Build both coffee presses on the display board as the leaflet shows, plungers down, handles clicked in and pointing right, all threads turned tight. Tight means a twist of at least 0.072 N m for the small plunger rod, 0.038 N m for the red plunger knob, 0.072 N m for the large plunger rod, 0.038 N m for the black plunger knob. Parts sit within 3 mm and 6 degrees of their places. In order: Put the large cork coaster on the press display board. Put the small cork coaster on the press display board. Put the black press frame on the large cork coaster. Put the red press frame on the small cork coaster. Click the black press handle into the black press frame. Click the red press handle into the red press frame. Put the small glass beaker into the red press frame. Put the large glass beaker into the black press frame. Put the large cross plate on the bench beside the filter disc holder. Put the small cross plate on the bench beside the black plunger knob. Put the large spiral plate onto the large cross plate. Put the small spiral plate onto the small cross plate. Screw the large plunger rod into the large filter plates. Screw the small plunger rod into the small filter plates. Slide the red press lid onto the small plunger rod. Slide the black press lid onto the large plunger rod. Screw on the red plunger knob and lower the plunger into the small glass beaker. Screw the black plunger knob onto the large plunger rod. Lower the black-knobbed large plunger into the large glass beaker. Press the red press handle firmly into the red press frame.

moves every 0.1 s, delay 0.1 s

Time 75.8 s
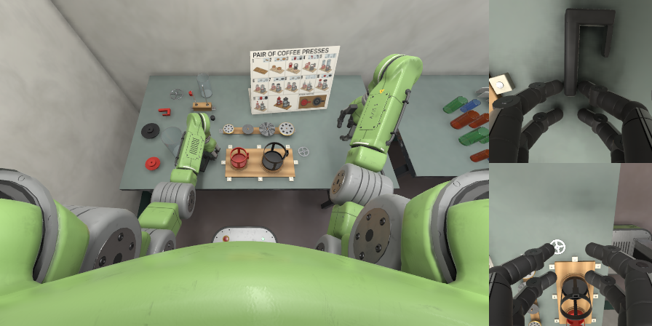C566 R591647342500600500500500400034t519475647i518525647m482525647r482475647e560602273 L455709350500600501404500530015t519515647i518484646m482485646r482516647e450629274 E500566

Lt500494500i500505500m500505500r500495500
Lt500499499i500499500m500505500r500495500
Li500500499m500505500r500495500
Lm500505500r500495500
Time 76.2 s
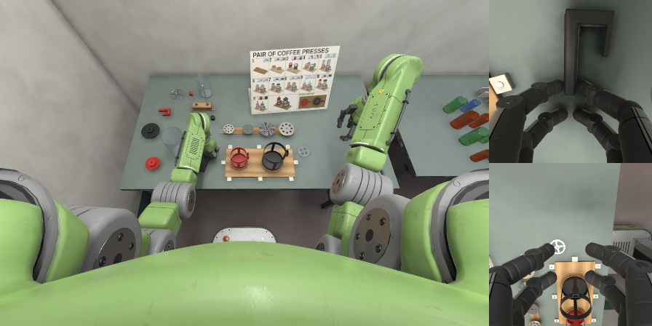C566 R591647342500600500500500400034t519475647i518525647m482525647r482475647e560602273 L455709350500600500404500530012t519513647i518485647m482490647r482510647e450629274 E500566

Lm500505500r500494500
Lt500489495i500515494m500513493r500487493
Lt500479490i500530485m500526484r500474484
Lt500473485i500538477m500534474r500465474
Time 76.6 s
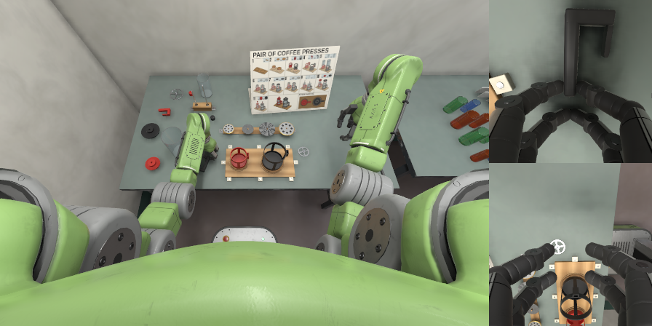C566 R591647342500600500500500400034t519475647i518525647m482525647r482475647e560602273 L455709350500600500404500529009t519512646i518486646m482495646r482506646e450629274 E500566

hold
Lm500533476
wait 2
R485497504499500500500 L500492499
R468495510498500500500 L500486499501502500500
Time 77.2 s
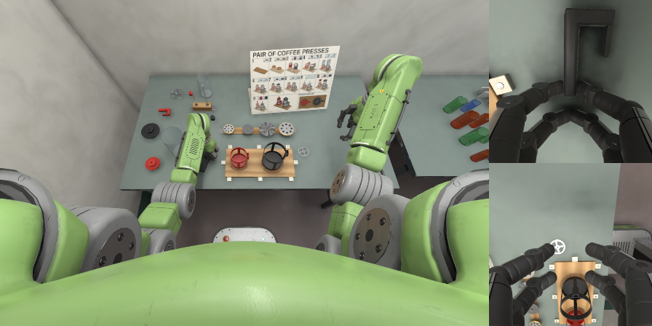C566 R591647342500600500500500400034t519475647i518525647m482525647r482475647e560602273 L455709349500600500404500530007t519511646i518487646m482496645r482505645e450629274 E500566

R452493515497500500500 L504483501505510500500
R444492518496500500500 L509484502509519501500
R439491520496500500500 L514483503513527503500
R439491520496501500500 L517482504515532504500
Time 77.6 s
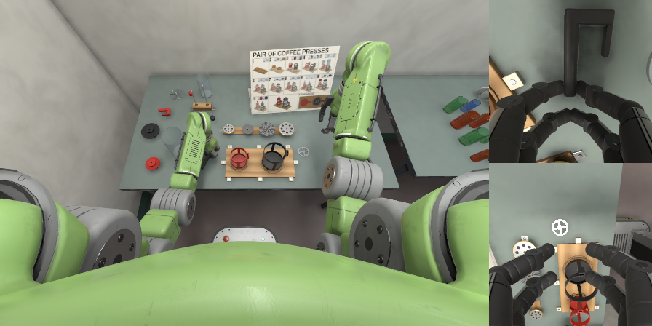C566 R571645349501600495500495400034t519475647i518525647m482525647r482475647e556600278 L457702350500600509411495546007t519511646i518487646m482496645r482505645e450629270 E500566

R439492520496501501500 L519482504516535506500
R440491520497500501500e479483525 L519482504517535508500e501503485
R440491520497500501500 L519482504517534511500
R439491520497500501500 L518482504517533512500
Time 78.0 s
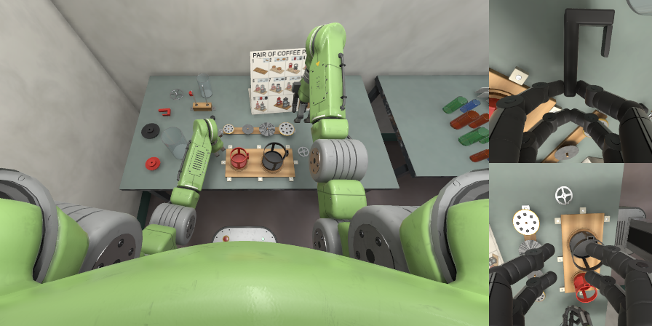C566 R546642358501599489500489401034t519475647i518525647m482525647r482475647e547596287 L465695353500595531444474579007t519511646i518487646m482496645r482505645e451631259 E500566

R439492520496500501500 L518483504517532514500
R439491520497500500500 L518482505517531516500
R440491520497501500500 L519483504517530518500
R442492519497501501500 L519484504517529520500
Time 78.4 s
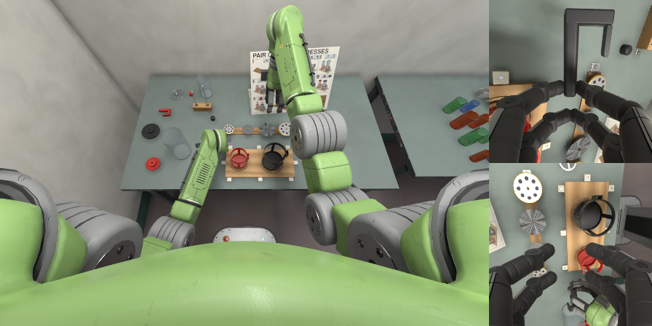C566 R521639367501599483499483401034t519475647i518525647m482525647r482475647e537589300 L473688356500585553492447584007t519511646i518487646m482496645r482505645e450632250 E500566

R451493516498500501500 L519486504517528522500
R463494512499500501500 L519487504517527523500
R481496506 L519487505517525524500
R495498502 L520487505518524526500
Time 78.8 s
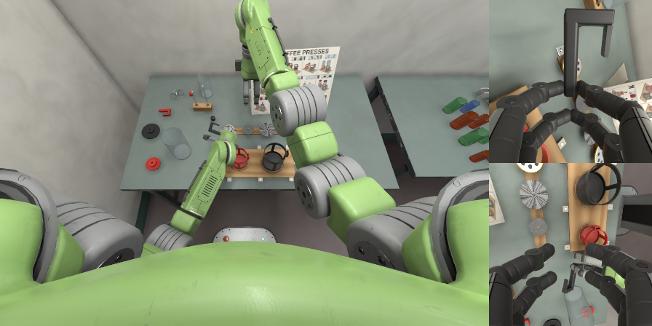C566 R503637373501598479499479402034t519475647i518525647m482525647r482475647e526582311 L481682358500570572541435564007t519511646i518487646m482496645r482505645e449633244 E500566

L520487504518522528500
R502500498500500501500 L520487504517520529500
L520487505517518530500
L519488506517516531500
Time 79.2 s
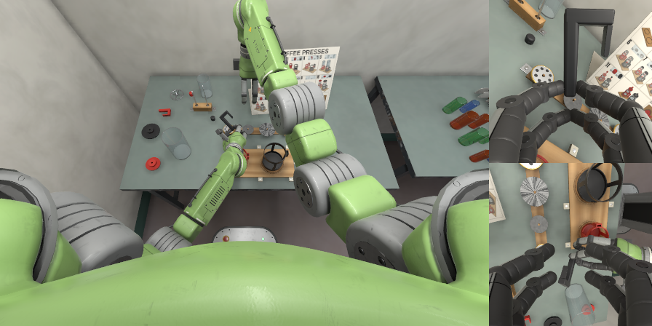C566 R502637373500598479499479402034t519475647i518525647m482525647r482475647e525582312 L489676361500550587580448530007t519511646i518487646m482496645r482505645e448634242 E500566

L518488505517514532500
R501499499 L518488505517512532500
L516489504514510528500
L512491503511507521500
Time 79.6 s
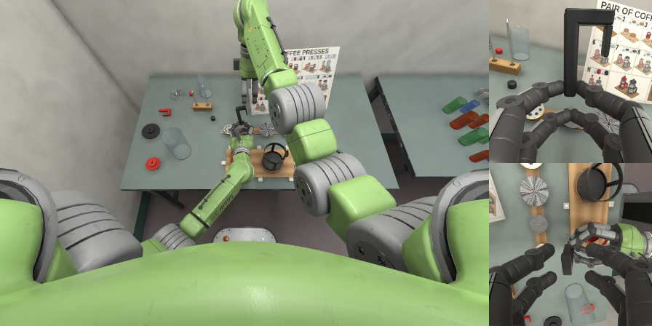C566 R502637373500598479499479402034t519475647i518525647m482525647r482475647e525582312 L496671364500528596599486504007t519511646i518487646m482496645r482505645e449636244 E500566

L506495501506503511500
L502498499503501504500
hold
L500499499
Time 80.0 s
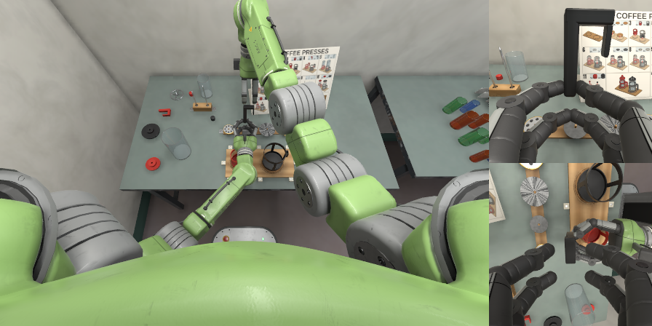C566 R502637373500598479499479402034t519475647i518525647m482525647r482475647e525582312 L499669365501521598600500499007t519511646i518487646m482496645r482505645e450637245 E500566

hold
hold
R500499498
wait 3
R500512496498501500500
R500523495496501500500
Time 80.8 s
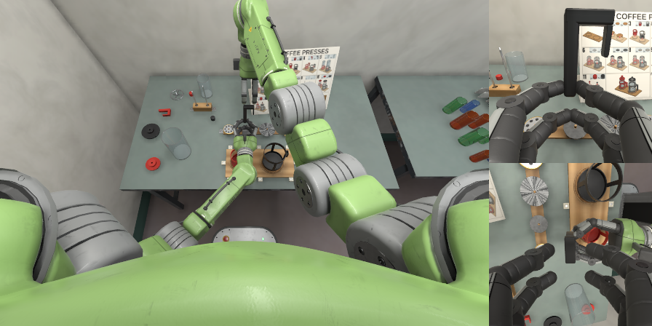C566 R502637373500598479499479402034t519475647i518525647m482525647r482475647e525582312 L499669365501521598600500499007t519511646i518487646m482496645r482505645e451637245 E500566

R500526494496501500500
R500518495
R501510495
hold
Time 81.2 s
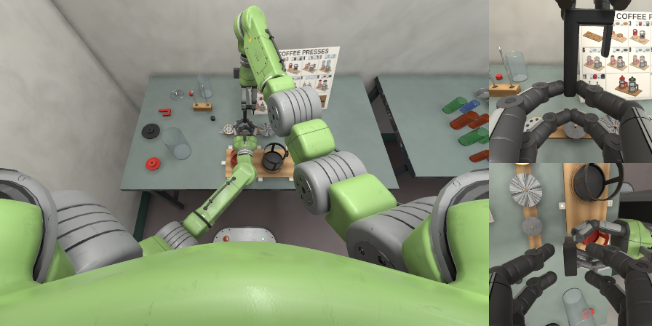C566 R502646371500597475498475403034t519475647i518525647m482525647r482475647e525586313 L499669365501521598600500499007t519511646i518487646m482496645r482505645e451637245 E500566

R500499498
Rt500503500i500497500m500497500r500503500
Rt500505500i500495500m500494500r500505500
Rt500505500i500495500r500506500
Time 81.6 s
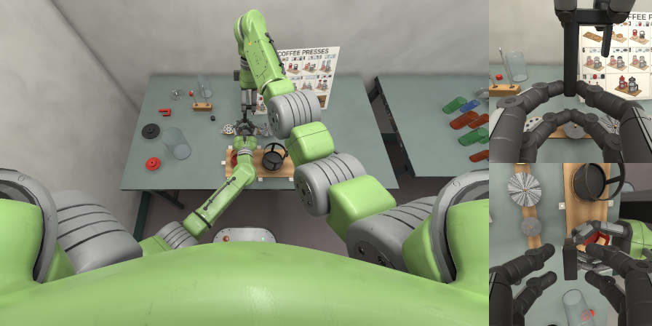C566 R502647371499597475498475403033t519476647i518524647m482524647r482476647e525587313 L499669365501521598600500499007t519511646i518487646m482496645r482505645e451637245 E500566

Rt500505500i500495500m500494500r500506500
Rt500505500i500495500m500494500r500506500
Rt500505500i500495500m500494500r500506500
Rt500505500i500495500m500494500r500506500
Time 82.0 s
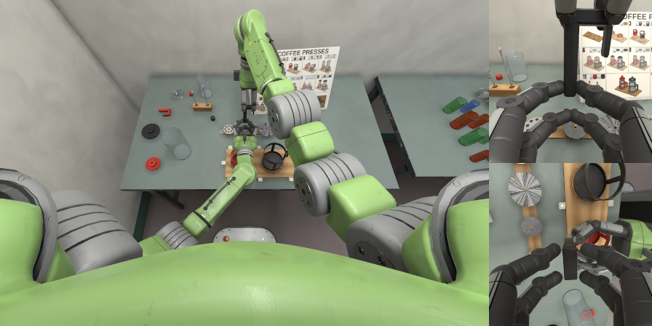C566 R502647371499597475498475403020t519483647i518518647m482517647r482483647e525587312 L499669365501521598600500499007t519511646i518487646m482496645r482505645e451637245 E500566

Rt500505500i500495500m500497500r500506500
Rt499500500i500497500m500499500r500501500
Rt500516492i500477489m500475488r500523488
Rt500531481i500458471m500456469r500542470
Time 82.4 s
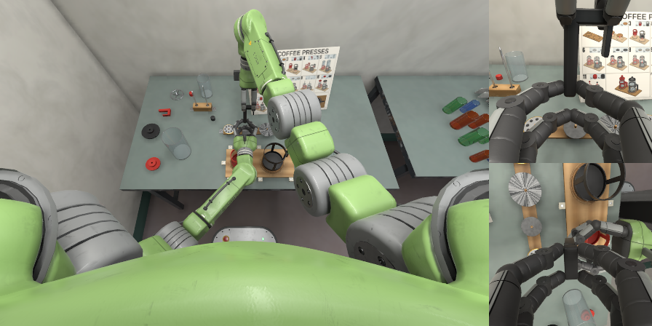C566 R502647371499597475498475403014t519486647i518515648m482515648r482486648e525587313 L499669365501521598600500499007t519511646i518487646m482496645r482505645e451637245 E500566

Rt500540470i500449454m500447452r500552453
Rt500539471i500449455m500448453r500551454
Rt500538472m500448454r500551455
Rt500537473r500550456
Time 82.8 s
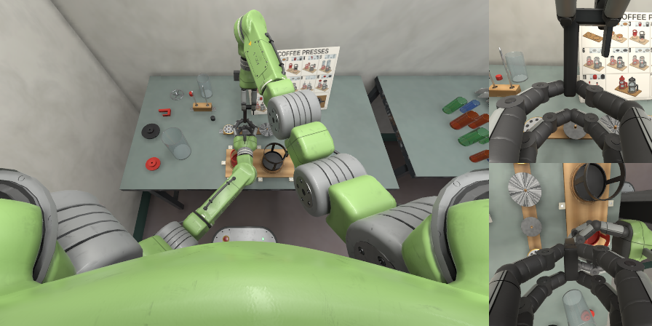C566 R502647371500597475498475403009t519489645i518513646m482513646r482488646e525587313 L499669365501520598600500499007t519511646i518487646m482496645r482505645e451637245 E500566

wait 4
R501498498
hold
hold
R500498499
hold
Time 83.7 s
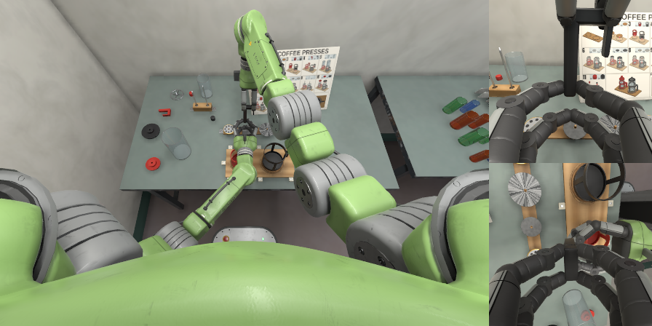C566 R502647371499597475498475403009t519489645i518513646m482513646r482488646e525588312 L499669365501520598600500499007t519511646i518487646m482496645r482505645e451637245 E500566

Lt500480490i500529485m500526484r500473484
Lt500493497i500511496m500510495r500490495
Lt500501500i500499500m500499500r500501500
Lt500501500
R501498498 Lt500501500i500499500m500499500r500501500
Lt500502500i500499500m500499500r500501500
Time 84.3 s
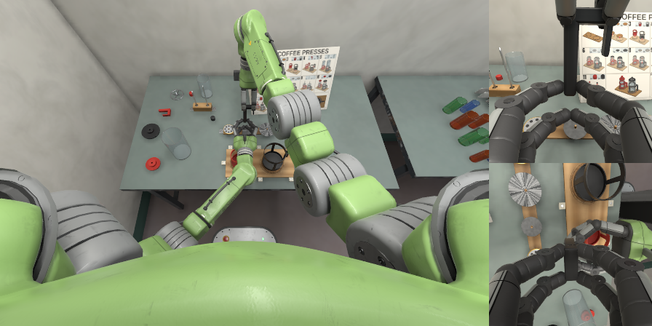C566 R502647371500597475498475403009t519489645i518513646m482513646r482488646e525587313 L499669365501520598600500499012t519513646i518485646m482494646r482507646e451637245 E500566

Lt500506500i500495500m500493500r500507500
Lt500513500i500488500m500485501r500515501
Lt500510500i500490500m500484501r500515501
Li500494500
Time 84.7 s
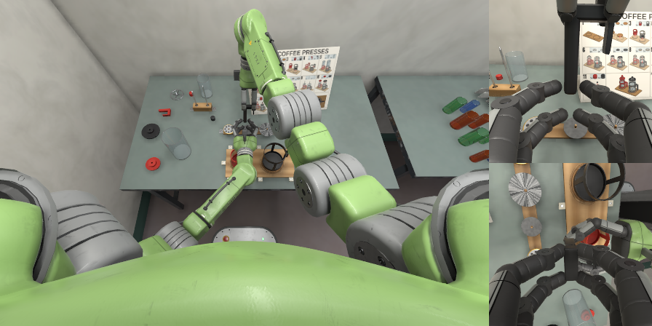C566 R502646371499597475498475403009t519489645i518513646m482513646r482488646e525587313 L499669365501521598600500499024t519520646i518480646m482487646r482514646e451637245 E500566

Li500499500m500494500r500505500
hold
hold
Lr500501500
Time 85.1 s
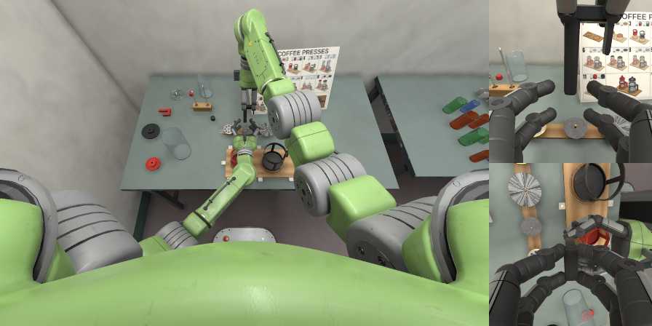C566 R502647371499597475498475403009t519489645i518513646m482513646r482488646e525587313 L499669365501521598600500499035t519525646i518475646m482475646r482525647e451637245 E500566

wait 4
R500498498 L500499498
R500494500 L500499489
R500489501 L500498479
R501486501 L500498470
R501486501 L498497467498499500500t500499500i500501500m500501500r500499500
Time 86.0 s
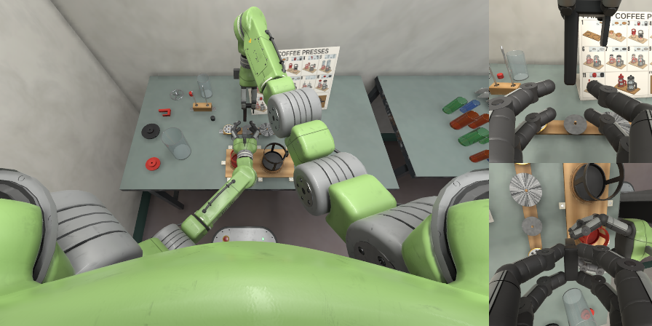C566 R502645371499597475498475403009t519489645i518513646m482513646r482488646e525586313 L498669361501521598600500499035t519525646i518475646m482475646r482525647e449637243 E500566

R501491500 L490496478490499499500t500496499i500506499m500506499r500493498
L481494492480498497500t500499500i500501500m500501500r500499500
L472491501471497495500t500496499i500506498m500507498r500493498
L467490502464497495500t500501501i500498501m500498501r500503501
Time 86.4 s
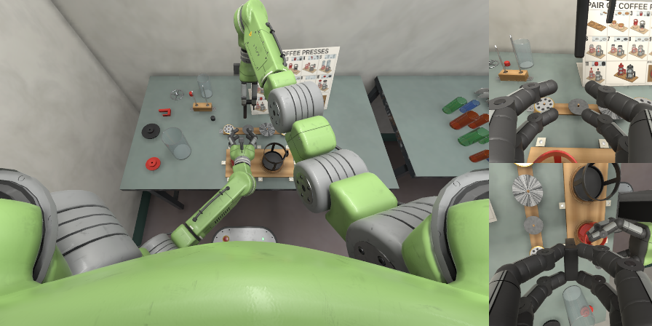C566 R502641373499597475498475403009t519489645i518513646m482513646r482488646e525583314 L494668353500534594600498501029t519523646i518478646m482478646r482521646e443634237 E500566

L462489503461496494500m500497501
R501499498500502500500 L458488502460495494500i500497501r500504501
R506501495501510498500 L450488502461493494500
R511504491502519495500 L443487502463492495500
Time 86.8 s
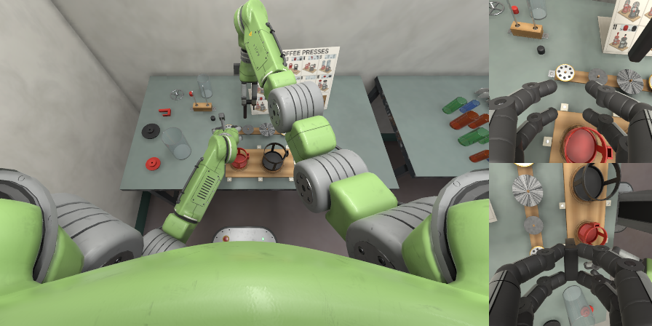C566 R502641372499597475497475403009t519489645i518513646m482513646r482488646e525583314 L479665353500576565599493509031t519524647i518477647m482477647r482523647e448624242 E500566

R517507487502528493500 L438487499468490496500
R520508485502534492500 L437487494474489497500
R521508483502538492500 L436488487480489498500e489484531
R521508482503538492500 L436489483484489499500e486491522
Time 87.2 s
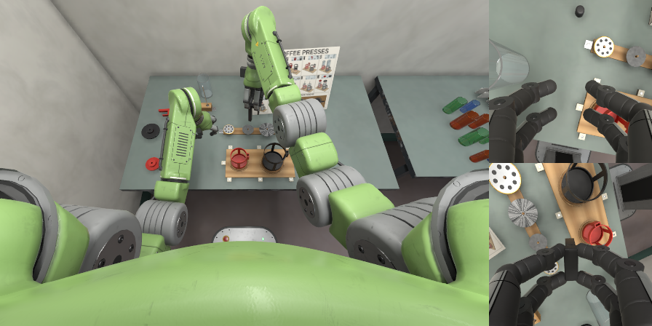C566 R508644368499598478461480410009t519489645i518513646m482513646r482488646e529591307 L455661352501597526597493524032t519524647i518476646m482476647r482524647e449614259 E500566

R522508482502538492500 L436490481487489500500
R521508483502538492500 L437490480489489500500e484493514
R521508485502538493500 L437490480491489501500
R522509485502539493500t500537474i500449454r500550457 L437491480493488501500
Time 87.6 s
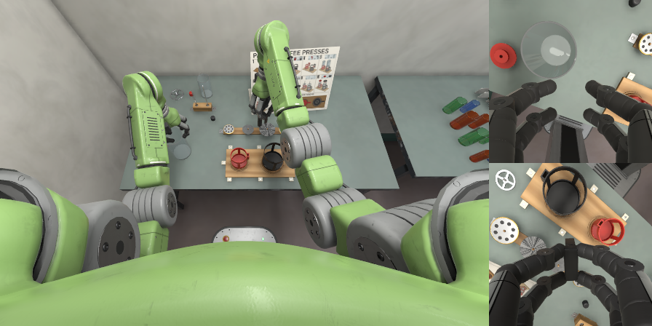C566 R517647362499599483418490444009t519489645i518513646m482513646r482488646e534601299 L429656345501600508592496539032t519524647i518476646m482476647r482524647e443610266 E500566

R522508484502539494500 L437490479495488501500e481493507
R522509484502539494500 L438490478497488501500e480496506
R521509484503538495500 L438489478498488501500
R521508484503538495500 L440489479498489501500
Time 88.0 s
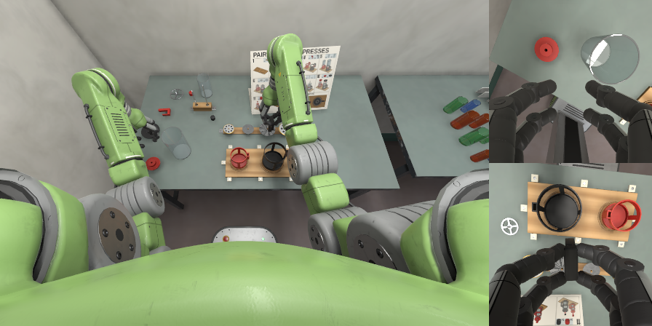C566 R525650356499599487400499496009t519489645i518513646m482513646r482488646e538607290 L403651337501600501585498553032t519524647i518476646m482476647r482524647e435607268 E500566

R522508484502539496500 L449491482499491501500
R522508484502539496500 L462493486499493502500
R522509484502539496500 L479496491499496502500
R522509484503539497500 L493497496
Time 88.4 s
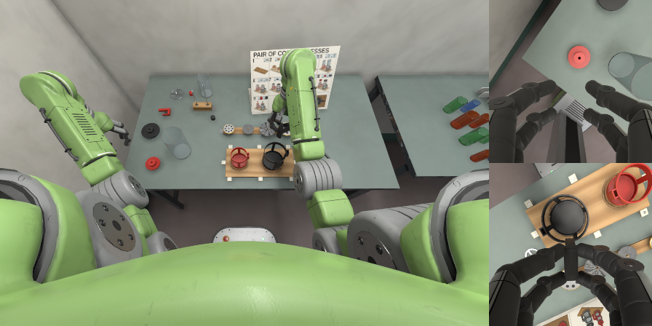C566 R534654350500600491413504549009t519489645i518513646m482513646r482488646e543613282 L383648330501600500577499564032t519524647i518476646m482476647r482524647e427603270 E500566

R523510484503539498500
R522512484503539498500
R522516485503539498500
R521520485502538499500
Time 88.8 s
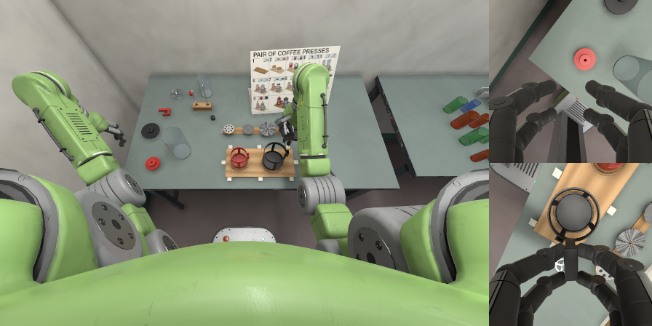C566 R543658344499600496452503588009t519489645i518513646m482513646r482488646e546621273 L380647329500600500576500565032t519524647i518476646m482476647r482524647e426603270 E500566

R518522487502532499500
R513519490501524499500
R507512494501514499500
R503504497
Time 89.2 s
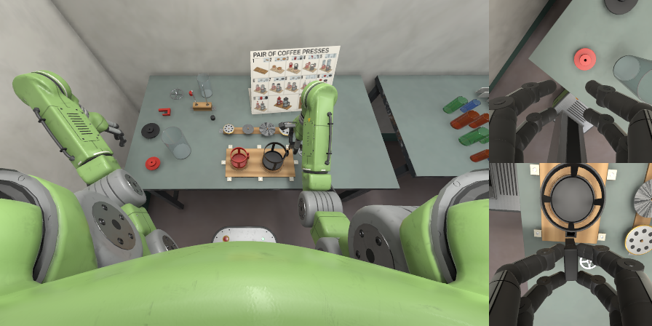C566 R550666339500600499496501600009t519489645i518513646m482513646r482488646e548631267 L380647329500600499576501565032t519524647i518476646m482476647r482524647e426603270 E500566

hold
hold
hold
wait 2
R501501500 L502499499
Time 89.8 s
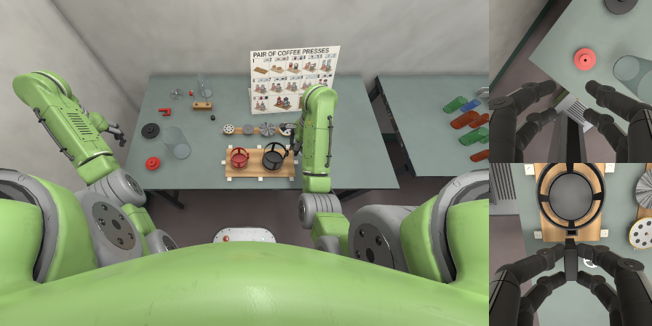C566 R550667339500600500500500600009t519489645i518513646m482513646r482488646e548632267 L380647329500600499576501565032t519524647i518476646m482476647r482524647e426603270 E500566

hold
hold
hold
R498504498503499500500
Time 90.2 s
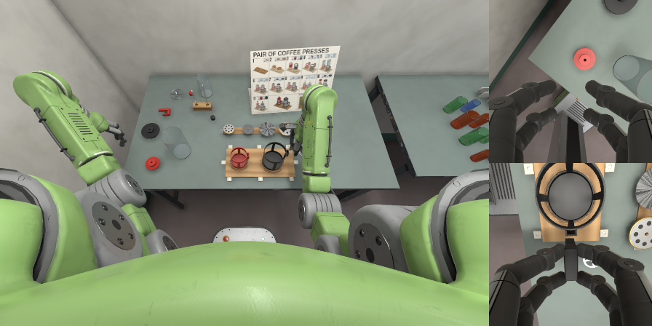C566 R551668339500600500500500600009t519489645i518513646m482513646r482488646e548632267 L381647329500600499576501565032t519524647i518476646m482476647r482524647e426603270 E500566

R496509498505499500500
R496510499505499500500
R498508499
hold
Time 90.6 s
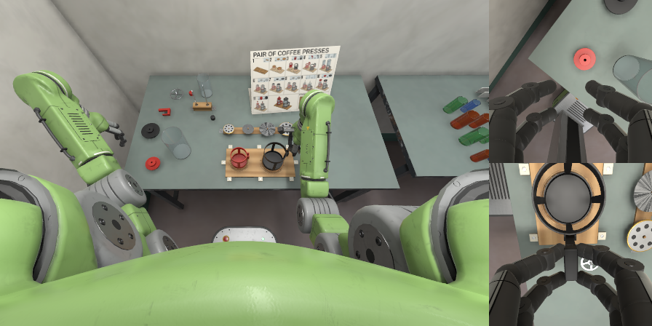C566 R549671339501600505499495600009t519489645i518513646m482513646r482488646e547636264 L381647329500600499576501565032t519524647i518476646m482476647r482524647e427603270 E500566

R501501499
hold
hold
R502501499
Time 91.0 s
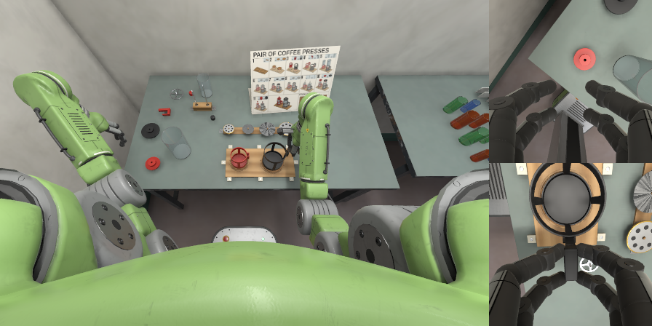C566 R549672339501600505499495600009t519489645i518513646m482513646r482488646e547636263 L381647329500600499576501565032t519524647i518476646m482476647r482524647e426603270 E500566

R502502499
R502503499
R502503499
R501503499t500536475i500449453m500448453
